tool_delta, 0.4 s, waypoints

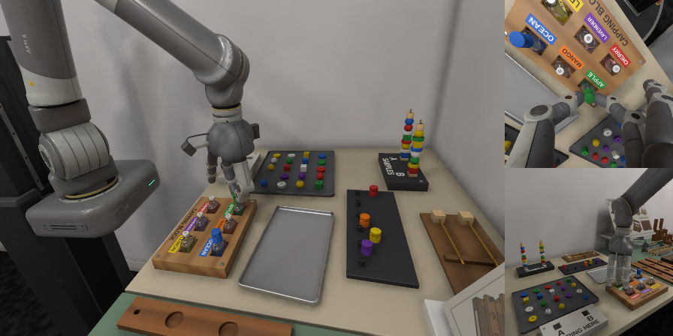R -70 313 541, -3 100 6, -43 -7 90, 14, tips 0 -19 175, 30 100 175, 0 18 177, -30 99 175. Base. Camera 391, -5 43 90, 99 11 0

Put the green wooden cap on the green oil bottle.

R501500501499493586487t500511496i500500500m500484494r500500500 B500500500
